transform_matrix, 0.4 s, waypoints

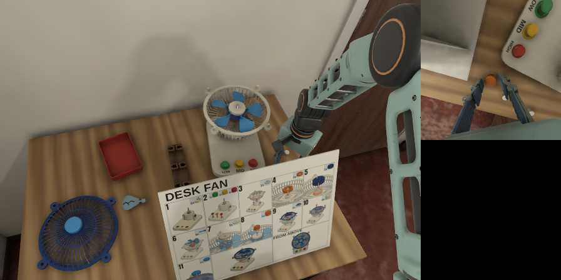R 520 -119 33, -1 0 -100, 81 59 0, 44. Base. Camera 124 242 807, 56 -16 -81, -21 -98 4
matrix: -0.590 0.808 -0.008 0.520 0.808 0.590 0.004 -0.119 0.008 -0.004 -1.000 0.033; gripper: 0.044
base: 0.000 0.000 0.000

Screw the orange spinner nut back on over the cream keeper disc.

matrix: -0.589 0.808 -0.004 0.520 0.808 0.589 0.003 -0.119 0.005 -0.001 -1.000 0.025
base: 0.000 0.000 -0.001
